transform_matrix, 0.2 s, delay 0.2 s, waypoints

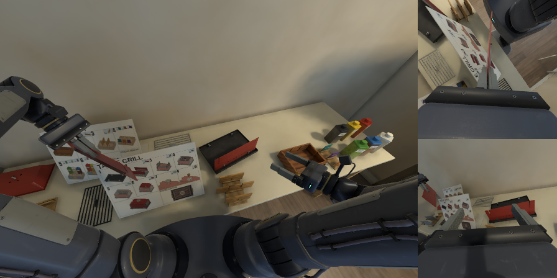R 291 -298 333, 77 59 -23, 52 -79 -32, 110. L 365 340 379, -27 -44 -86, -88 48 2, 2. Base. Camera 48 -8 789, 63 -7 -77, -11 -99 0
right matrix: 0.373 0.516 0.771 0.291 -0.126 -0.795 0.593 -0.298 0.919 -0.318 -0.231 0.333; gripper: 0.110
left matrix: -0.403 -0.875 -0.268 0.365 -0.756 0.483 -0.442 0.340 0.516 0.024 -0.856 0.379; gripper: 0.002
base: 0.000 0.000 0.000

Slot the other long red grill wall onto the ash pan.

right matrix: 0.371 0.517 0.771 0.291 -0.126 -0.795 0.594 -0.298 0.920 -0.318 -0.230 0.333
left matrix: -0.061 -0.998 0.012 0.416 -0.845 0.045 -0.532 0.248 0.531 -0.043 -0.846 0.407; gripper: 0.000
